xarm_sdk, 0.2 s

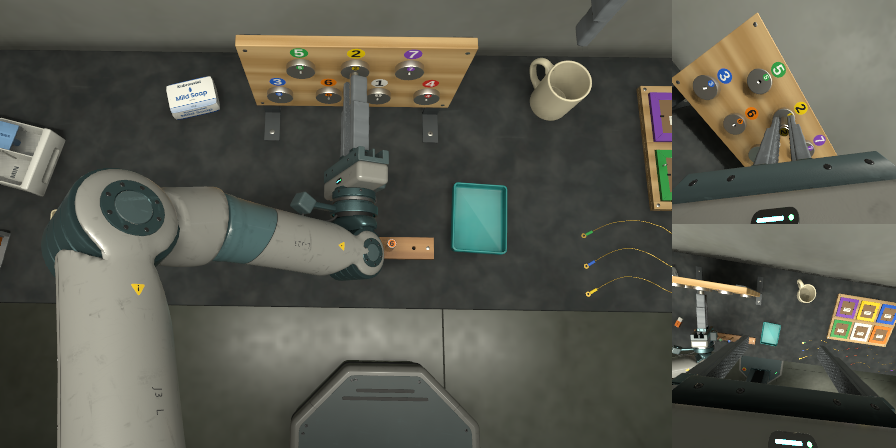R 699 -182 457, 0 0 -100, 0 -100 0, 128. L 750 120 218, 100 0 0, 0 -39 92, 15. Camera 395 142 928, 20 1 -98, 2 -100 0
right.set_servo_cartesian([699.4, -182.5, 457.0, 179.9, 0.1, 0.1])
right.set_gripper_position(850)
left.set_servo_cartesian([750.3, 119.9, 217.9, 90.0, -22.9, 89.8])
left.set_gripper_position(100)

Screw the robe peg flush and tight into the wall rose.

right.set_servo_cartesian([699.5, -182.7, 457.0, 179.9, 0.1, 0.0])
left.set_servo_cartesian([749.6, 119.9, 217.7, 90.1, -7.4, 90.3])
left.set_gripper_position(199)
